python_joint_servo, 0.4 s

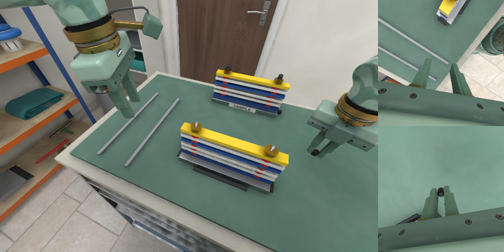R joints 125 57 -114 116 -110 97 62, 453 -273 88, 1 -1 -100, -59 -81 0, 13. L joints 130 48 -96 119 -100 106 -48, 420 169 210, 7 -11 -99, -99 -8 -6, 38. Torso joints 269. Base. Head 8 46. Camera 174 11 424, 68 10 -73, 14 -99 0
right.servo_j([2.179, 1.002, -1.996, 2.029, -1.927, 1.700, 1.078])
right.gripper.move(0.013)
left.servo_j([2.273, 0.834, -1.668, 2.071, -1.745, 1.856, -0.841])
left.gripper.move(0.038)
torso.move(0.269)
base.move(0.000, 0.000, 0.000)
head.move(0.143, 0.811)

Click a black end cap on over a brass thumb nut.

right.servo_j([2.288, 0.951, -1.971, 2.074, -1.841, 1.770, 0.846])
right.gripper.move(0.000)
left.servo_j([2.269, 0.835, -1.670, 2.073, -1.747, 1.852, -0.839])
torso.move(0.270)
